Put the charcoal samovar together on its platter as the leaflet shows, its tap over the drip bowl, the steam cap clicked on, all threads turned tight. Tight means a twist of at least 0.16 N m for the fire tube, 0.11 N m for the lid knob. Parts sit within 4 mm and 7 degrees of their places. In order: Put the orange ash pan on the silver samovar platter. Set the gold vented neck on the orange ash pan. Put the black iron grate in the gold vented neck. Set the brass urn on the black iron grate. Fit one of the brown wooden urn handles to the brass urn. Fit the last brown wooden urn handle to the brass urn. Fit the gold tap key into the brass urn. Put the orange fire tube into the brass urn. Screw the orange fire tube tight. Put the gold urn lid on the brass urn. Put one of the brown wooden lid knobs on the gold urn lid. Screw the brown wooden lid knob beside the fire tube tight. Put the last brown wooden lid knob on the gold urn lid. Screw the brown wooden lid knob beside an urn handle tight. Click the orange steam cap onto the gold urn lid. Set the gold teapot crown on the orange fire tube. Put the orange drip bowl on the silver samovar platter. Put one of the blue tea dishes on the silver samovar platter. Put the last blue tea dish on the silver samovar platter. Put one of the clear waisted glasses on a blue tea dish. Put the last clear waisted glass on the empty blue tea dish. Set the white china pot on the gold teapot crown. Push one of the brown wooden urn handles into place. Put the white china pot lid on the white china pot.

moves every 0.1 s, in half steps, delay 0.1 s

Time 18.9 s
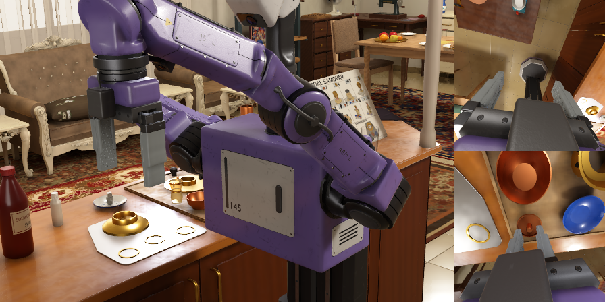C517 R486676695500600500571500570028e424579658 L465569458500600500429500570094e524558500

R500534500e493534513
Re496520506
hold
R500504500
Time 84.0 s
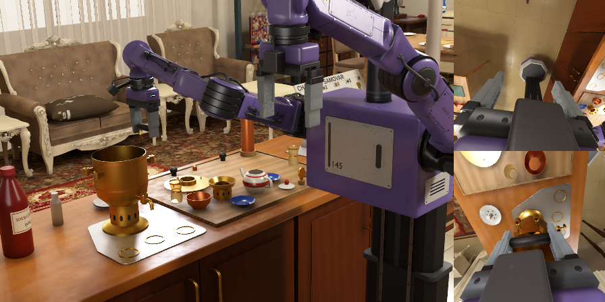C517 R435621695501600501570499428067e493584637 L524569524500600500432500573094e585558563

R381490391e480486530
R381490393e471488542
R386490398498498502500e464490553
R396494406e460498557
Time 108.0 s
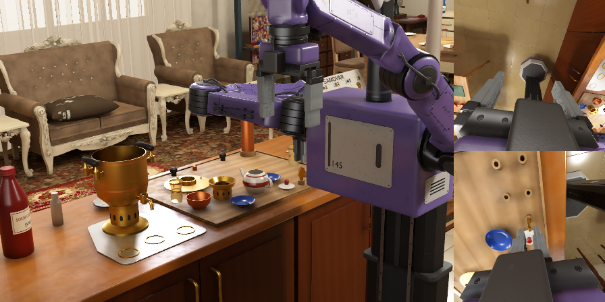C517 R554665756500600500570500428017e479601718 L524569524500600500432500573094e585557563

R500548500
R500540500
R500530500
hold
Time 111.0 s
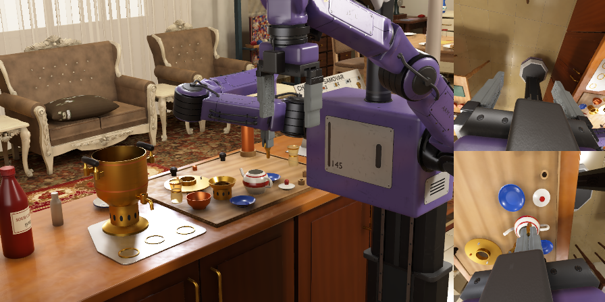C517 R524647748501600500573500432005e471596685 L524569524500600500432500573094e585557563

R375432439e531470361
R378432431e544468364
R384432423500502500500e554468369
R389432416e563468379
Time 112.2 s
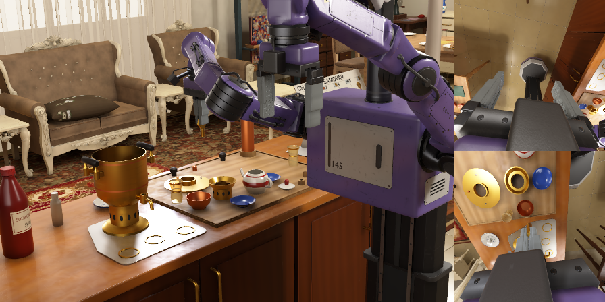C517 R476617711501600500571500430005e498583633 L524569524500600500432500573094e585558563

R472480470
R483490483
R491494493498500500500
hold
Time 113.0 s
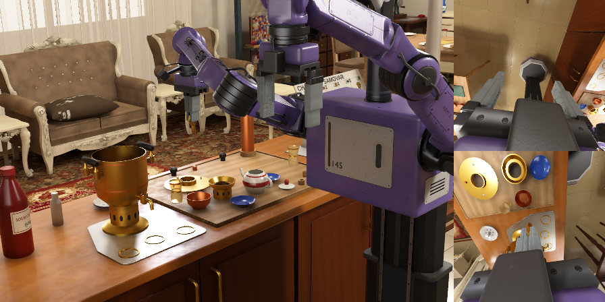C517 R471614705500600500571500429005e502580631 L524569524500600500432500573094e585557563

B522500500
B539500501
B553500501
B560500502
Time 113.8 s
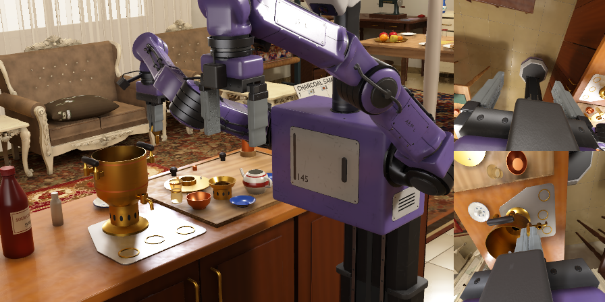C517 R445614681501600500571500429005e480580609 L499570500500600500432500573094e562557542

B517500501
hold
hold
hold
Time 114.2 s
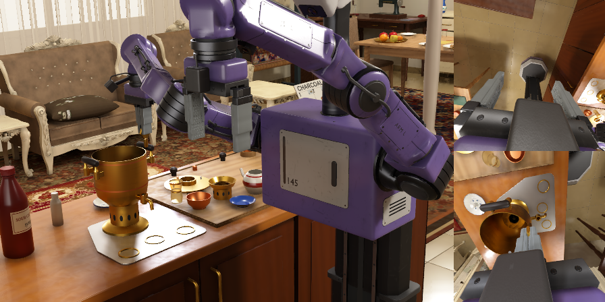C517 R440614677500600500571500430005e473580603 L495570496500600500432500573094e556557535

hold
hold
hold
hold
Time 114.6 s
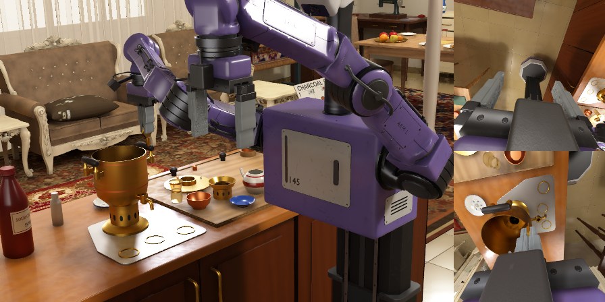C517 R441614677500600500571500430005e473580603 L495569496500600500432500573094e556557535

hold
hold
hold
hold
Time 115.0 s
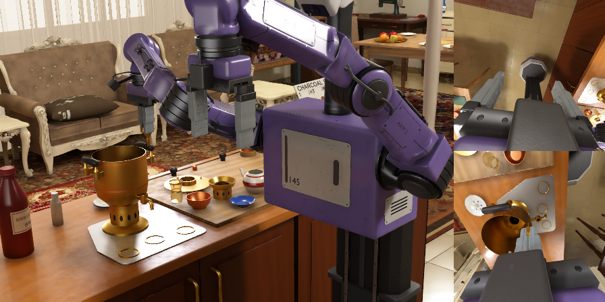C517 R441614678500600500571500429005e473580603 L496569497500600500432500573094e556557535

hold
hold
R497498482
R491500461500502500500
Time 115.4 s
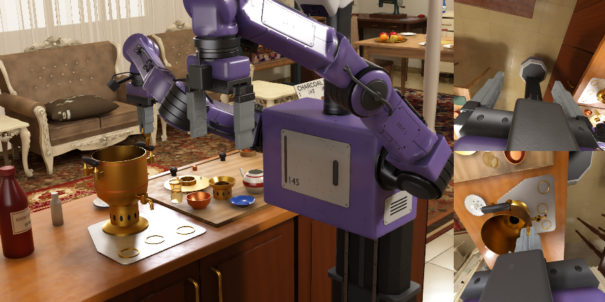C517 R441614677500600500571500429005e473580603 L495569496500600500432500573094e556557535

R483520433
R480546419e543544453
R483582431500502500500e525576454
R489606455e503608460
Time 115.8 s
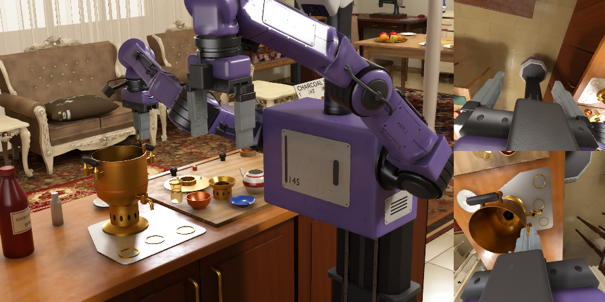C517 R439618668500600500570500429005e479581598 L496569496500600500432500573094e556557535

R496606480e492598477
R500590496e493576485
R500564502
R502542502
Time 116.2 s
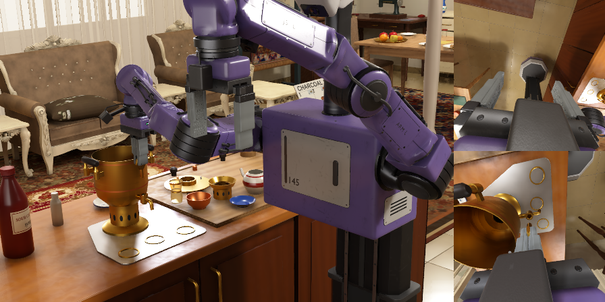C517 R437633664500600500570500428005e479596593 L495569496500600500432500573094e556558535

R502524500
hold
hold
hold
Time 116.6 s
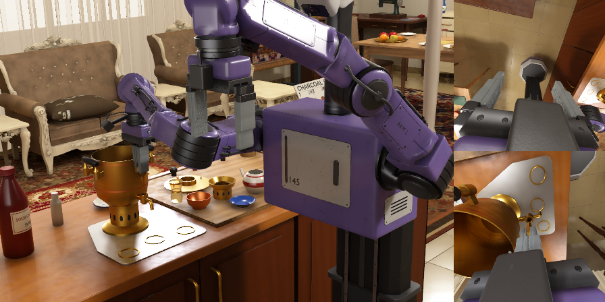C517 R438638664500600500570500428005e479599593 L495569496500600500432500573094e556557535

hold
hold
R502502500
R500506500
R500510500e500516496
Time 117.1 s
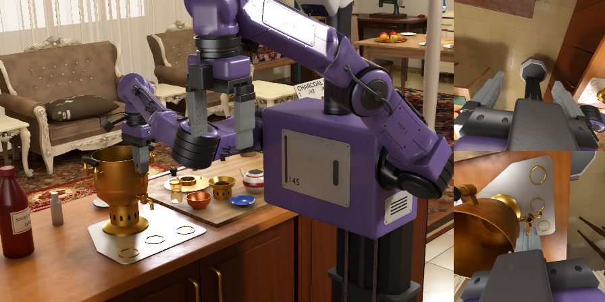C517 R438638664500600500570500428005e479599593 L495569496500600500432500573094e556557535

R500514500
R500514500
R502516500
R502516500e500518498
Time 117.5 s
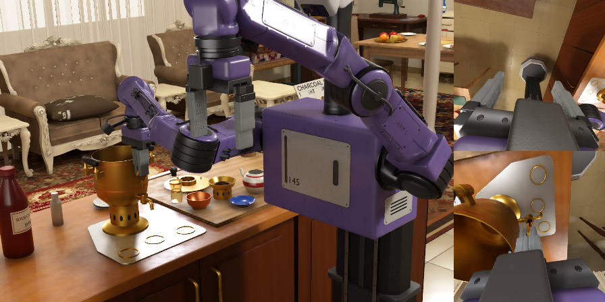C517 R438640664500600500570500428005e478601593 L495569496500600500432500573094e556557535

R502516500e498524498
R500514500
R500514500
R500516500
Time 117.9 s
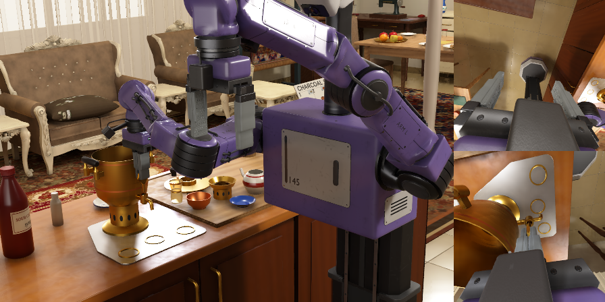C517 R438642664500600500570500429005e478604593 L495569496500600500432500573094e556557535

R500516500
R502514500e500518500
R502514500e500522500
R502514500
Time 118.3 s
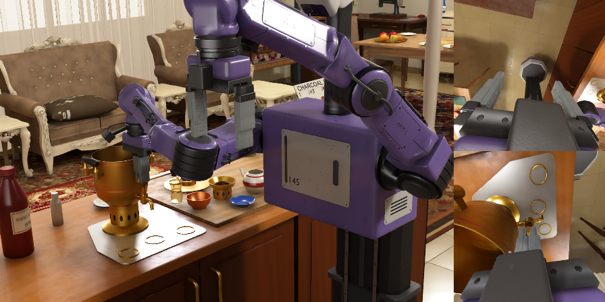C517 R438645664500600500570500428005e478606592 L495569496500600500432500573094e556557535

R500516500
R500516500
R500516500e500518500
R500514500e500520500
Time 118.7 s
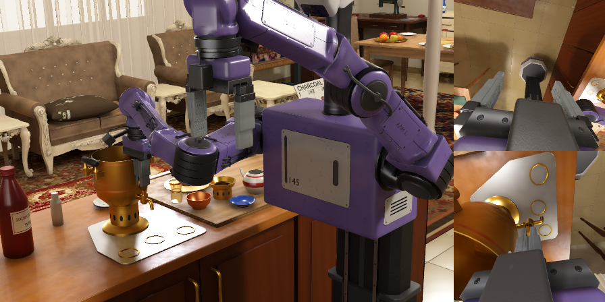C517 R438647664500600500570500428005e478608592 L495569496500600500432500573094e556558535

R500514500e500522500
R500512500
R500512502
hold
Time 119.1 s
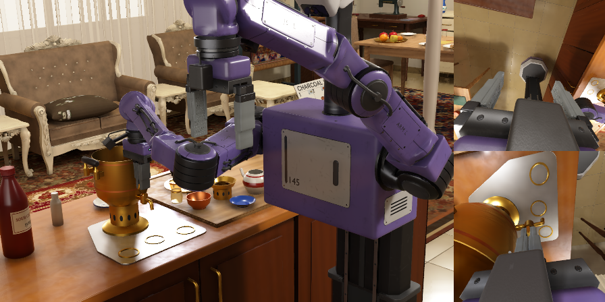C517 R438650664500600500570500428005e478611593 L495569496500600500432500573094e556558535

R500500500
hold
hold
R500500500
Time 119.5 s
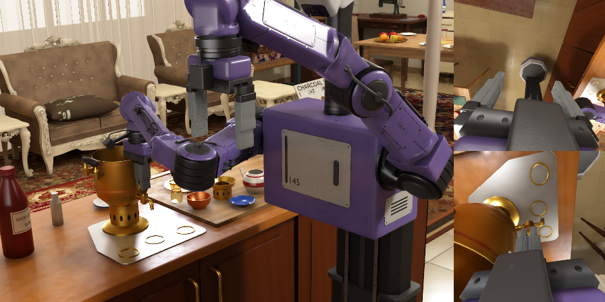C517 R438650664500600500570500428005e478612593 L495569496500600500432500573094e556558535

hold
hold
R500500500500500500510
R500500500500500500509
R500498500
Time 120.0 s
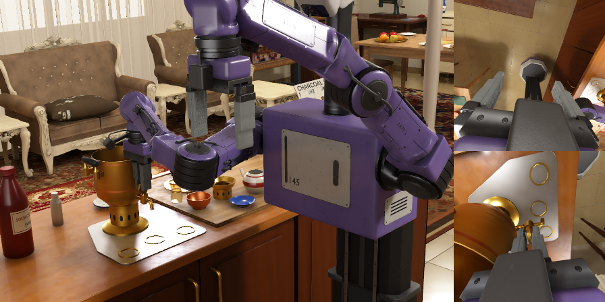C517 R438650664500600500570500428015e478612593 L495569496500600500432500573094e556558535

R500482500
R500460500
R500428500e492462505
R502404502e490448507
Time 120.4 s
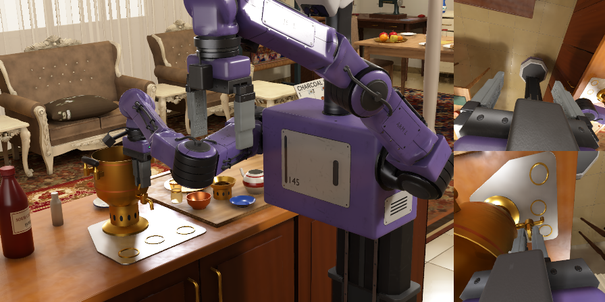C517 R438647664500600500570500428014e478610593 L495569496500600500432500573094e556558535

R502380504500498500500e487436511
R501366510500496500540e485418517
R498372532500486500540e466422533
R497388560500474500534
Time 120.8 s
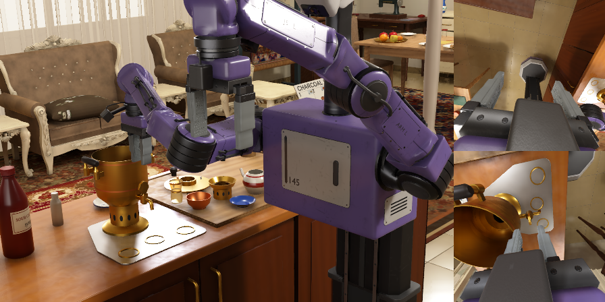C517 R438629664500600500571500429047e476601594 L495569496500600500432500573094e556558535

R495426591500462500500
R492460611500454500500
R489488619502450500500
R489500621502450500500
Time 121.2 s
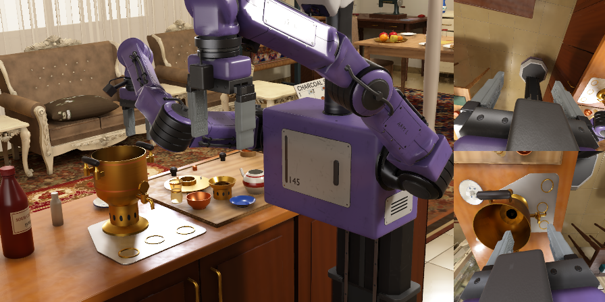C517 R437616677500600499583500444066e467591603 L496569496500600500432500573094e556557535

R491504621502450500500
R491504621500448500500
R491504623500448500500
R491504623500448500500e442504613
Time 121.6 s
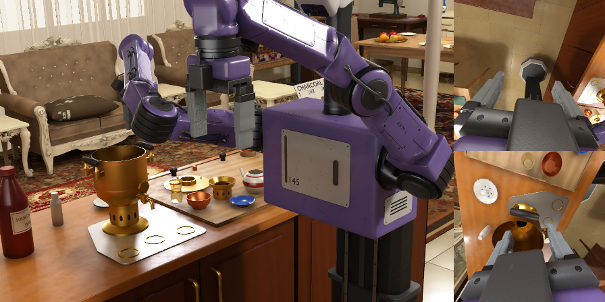C517 R435617696500600500595500469066e455590617 L495569496500600500432500573094e556557535

R491504623502448500500e451508614
R489504623502448502500e459508613
R489504621502448502500e467508615
R491504621502450502500e477500614
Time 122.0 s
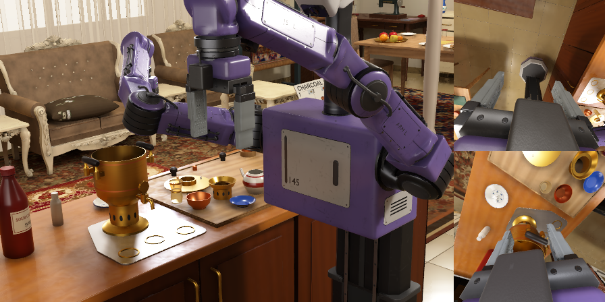C517 R434617715501600500600499496066e446590635 L495569496500600500432500573094e556558535

R491504621502448502500e487492613
R491504623502448502500e495490615
R489504623502448502500e501494618
R489504623502448500500e507498622
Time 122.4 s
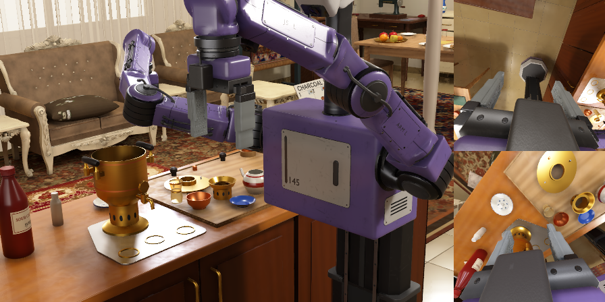C517 R432617734500600500597500523066e443589653 L495569496500600500432500573094e556558535

R489504621500450502500e515502623
R489506621500450502500
R491520617500452502500
R492540607502454502500
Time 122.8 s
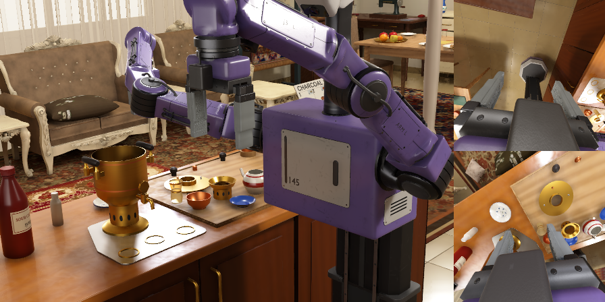C517 R431618752500600499588500548066e445589672 L495569496500600500432500573094e556558535

R492556583502464502500
R494562553502476502500
R494554527
R497542510
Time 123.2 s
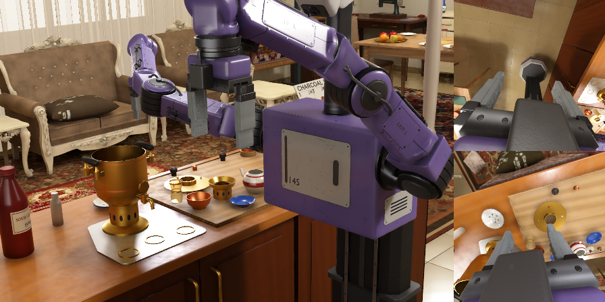C517 R430626765500600499577500564066e449592686 L495569497500600500432500573094e556558535

hold
hold
R500504500
hold
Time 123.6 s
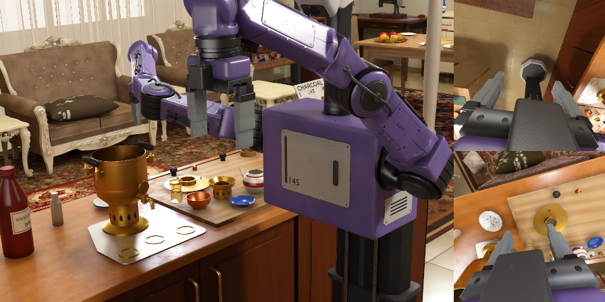C517 R430630766500600500576500565066e449595686 L495569496500600500432500573094e556558535

hold
hold
B498500500
B493500500
B483500500
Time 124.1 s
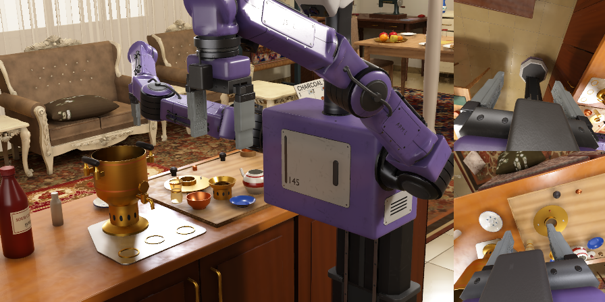C517 R429630766500600500576500565066e449595686 L495569496500600500432500573094e556558535

B473500500
B463500500
B454500500
B446500500
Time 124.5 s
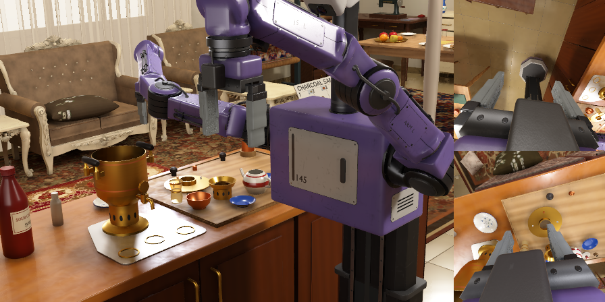C517 R436630772500600500576500565066e455595693 L502570502500600500432500573094e563558542

B439500500
B434500499
B429500499
B426500500
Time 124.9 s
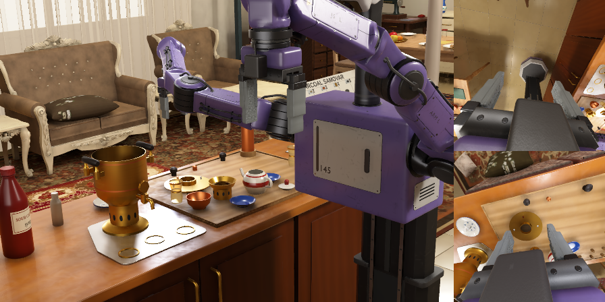C517 R453630788500600500576500565066e472595709 L519570518500600500432500573094e580558558

B424500500
B423500500
B424500500
B427500500
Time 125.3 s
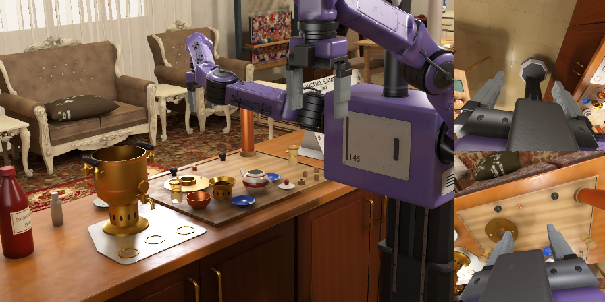C517 R475630809500600500576500565066e494595729 L541569539500600500432500573094e601558578

B431500500
B436500500
B442500500
B449500500
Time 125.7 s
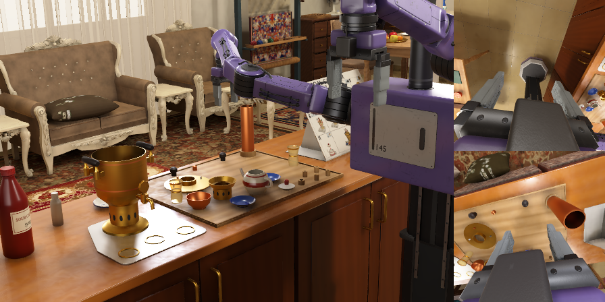C517 R496630828500600500576500565066e514595748 L561569559500600500432500573094e622558597

B457500500
B466500500
B476500500
B487500500
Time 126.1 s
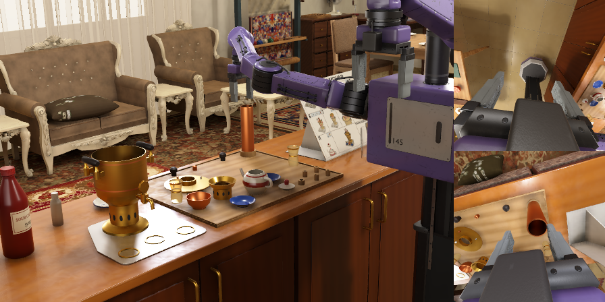C517 R509630840499600500576501565066e527595760 L575569571500600500432500573094e635558609

hold
hold
hold
hold
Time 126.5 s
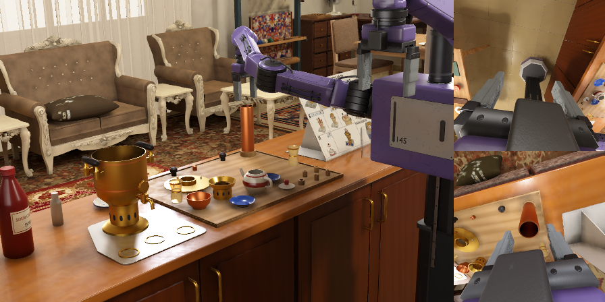C517 R511630842500600500576500565066e530595763 L577569573500600500432500573094e637558612

hold
hold
hold
hold
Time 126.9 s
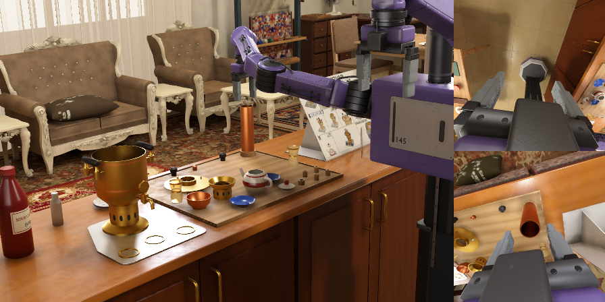C517 R511630842500600500576500565066e530595762 L577569573500600500432500573094e637558611

hold
hold
hold
R506516498
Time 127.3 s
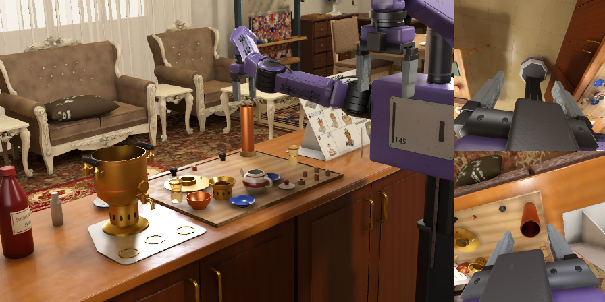C517 R511630842500600500576500565066e530595762 L576570572500600500432500573094e637558612

R510534493
R510554493
R506564496
R502564498
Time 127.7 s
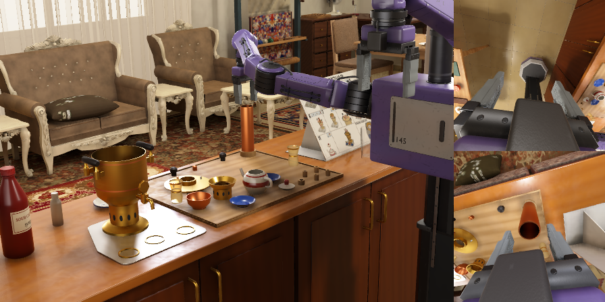C517 R512634841500600500576500565066e529597761 L577569573500600500432500573094e637558611

R502560500
R502548500e494528496
R502536500
R500522498
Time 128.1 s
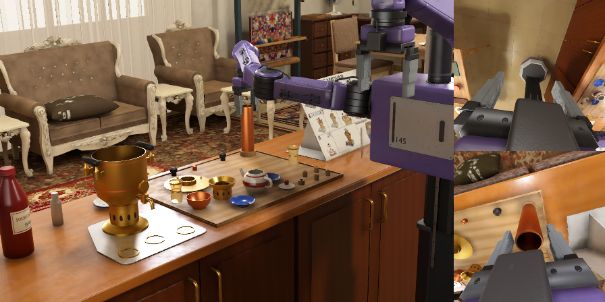C517 R512644841500600500576500565066e528601759 L576569573500600500432500573094e637558612

hold
hold
R502500500500500500460
R502498500500500500460
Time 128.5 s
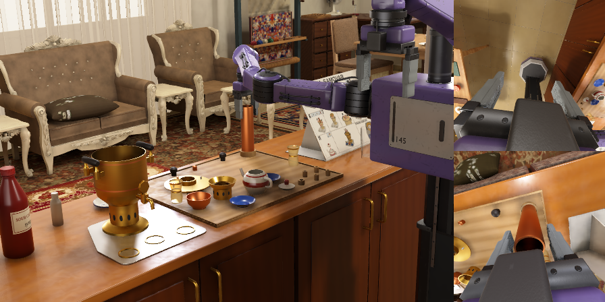C517 R512647841500600500576500565066e527603759 L576569573500600500432500573094e637557612

R502498500500500500460
R500498500500500500490
R500498500500500500490
R500498500500500500490
hold
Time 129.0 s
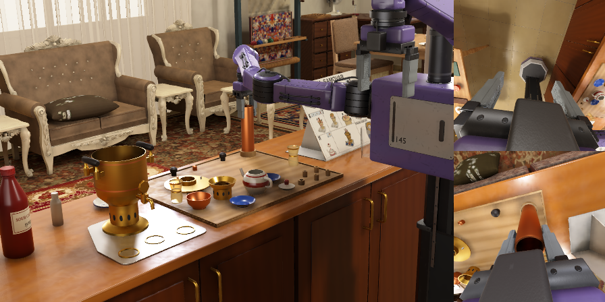C517 R512647841500600500576500565048e527603759 L576569573500600500432500573094e637557612

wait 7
R502478500
R502458498
R500432496
R499418490500498500500
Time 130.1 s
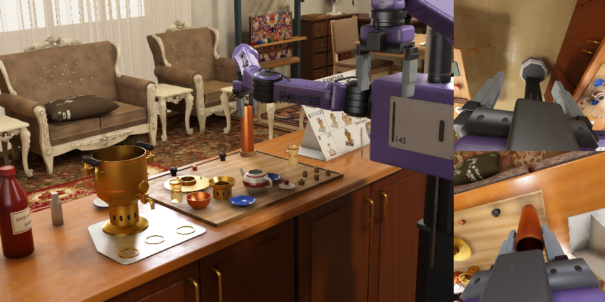C517 R512645841500600500576500565048e527602759 L576569573500600500432500573094e637557612

R494418470500492500500
R486428447500486500500e491474455
R477436415500478500500
R470436392500472500500
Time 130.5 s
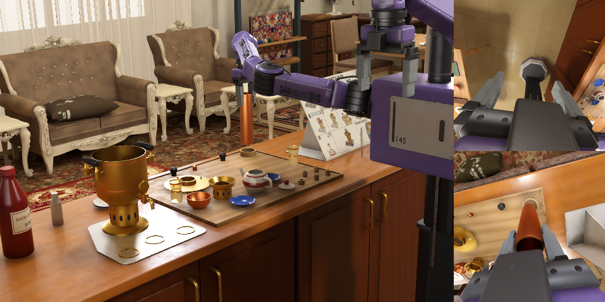C517 R511633838500600500574500567048e528596757 L577569573500600500432500573094e637557612

R465434378500468500500
R464432372500466500500e488474391
R464432370500466500500
R466434370500466500500e504462393
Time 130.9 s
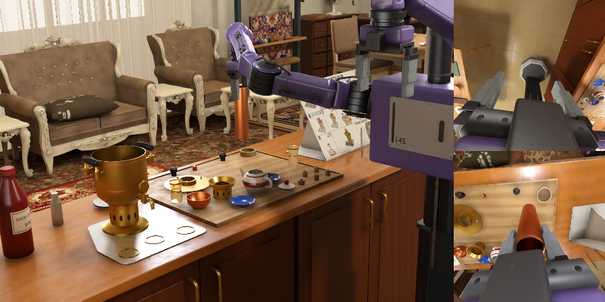C517 R506624821499600500563500577048e525592742 L576569573500600500432500573094e637558611

R464434370500466500500e514454393
R464434370500464500500e520454398
R464432370500464500500
R464432370500464498500e537448407
